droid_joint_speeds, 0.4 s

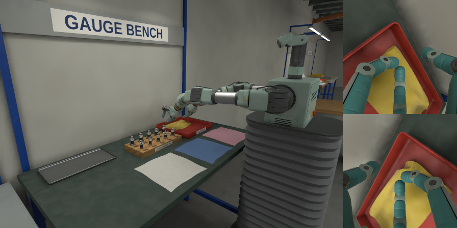R joints 86 11 -101 54 -138 59 43, 786 -94 928, 66 0 -75, -75 0 -66, 28, tips 0 -45 147, 9 5 147, -9 5 147. L joints 89 11 -109 53 -130 54 46, 790 107 930, 66 0 -75, 75 0 66, 28, tips 0 45 147, 9 -5 147, -9 -5 147. Torso joints 373. Base. Camera -192 1156 1372, 64 -72 -26, -75 -67 0

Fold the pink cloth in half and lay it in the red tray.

[0.13, 0.01, 0.02, 0.01, 0.21, 0.20, -0.23, 0.81, 0.000, 0.000, 0.000, 0.000, 0.000, 0.000, 0.000, 0.000, 0.000, 0.13, 0.03, 0.01, 0.07, 0.19, 0.22, -0.21, 0.81, 0.000, 0.000, 0.000, 0.000, 0.000, 0.000, 0.000, 0.000, 0.000, 0.000, 0.000, 0.000, 0.000]
